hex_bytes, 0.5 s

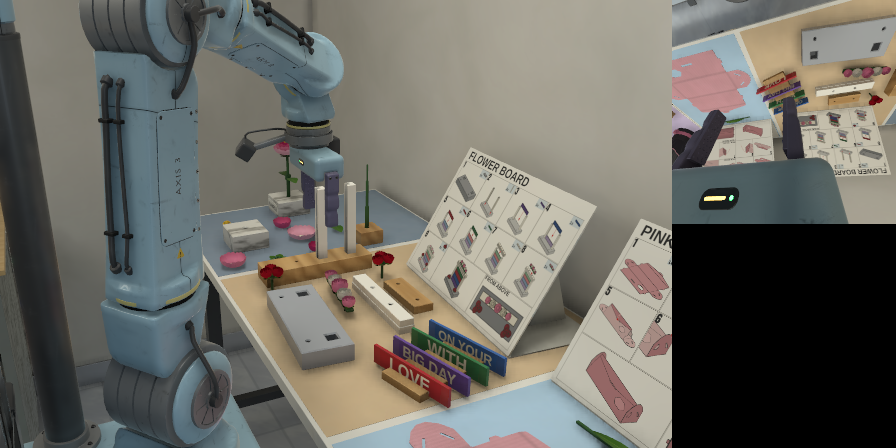R -41 339 976, 0 100 0, -41 0 91, 72. Base. Camera 663, 0 36 93, 100 1 0

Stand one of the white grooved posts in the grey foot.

80080080080080080000080DD3E800
